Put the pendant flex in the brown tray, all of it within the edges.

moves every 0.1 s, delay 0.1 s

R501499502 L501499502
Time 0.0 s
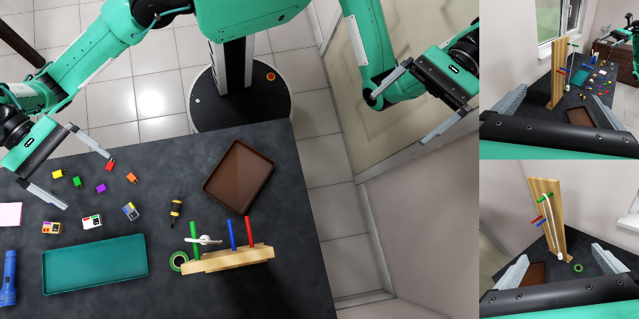C576 R427656280573545449445495417110e366710353 L570643307427532439439510578110e602714359

hold
L499499501499501499500
L496498500497502497500
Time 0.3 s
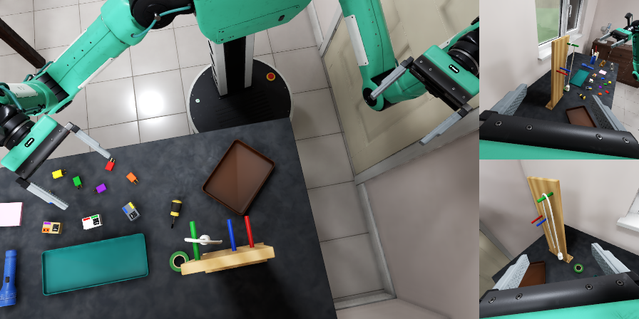C576 R427656281573545449445496417110e366710353 L570643307427532439439511579110e602714359

L493497499496502496500
L491497498494503494500
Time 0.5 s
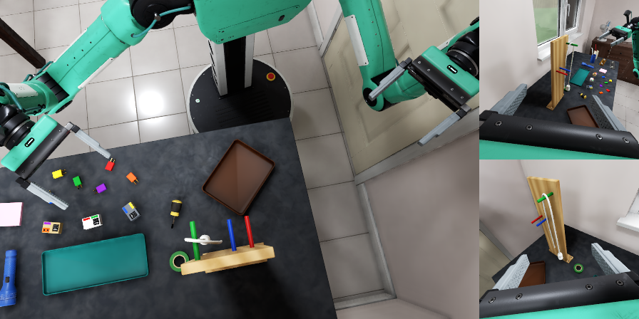C576 R427656281573545449444495417110e366710353 L568642307427533440441515579110e601714359

L489497497492505492500
L486496496491506490500e495493493
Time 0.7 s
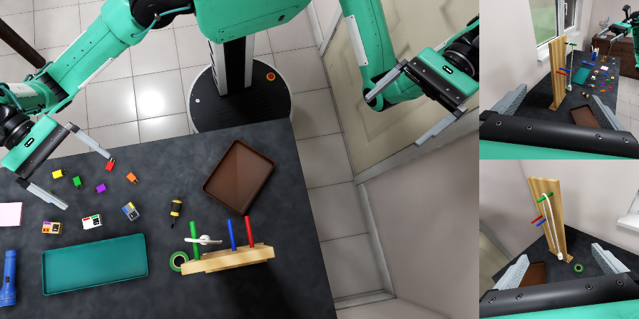C576 R427656281573545449444496417110e366710353 L566642306427534440445523580110e601713358

L483495495489507488500e494491492
L479495494488508486500e495490492
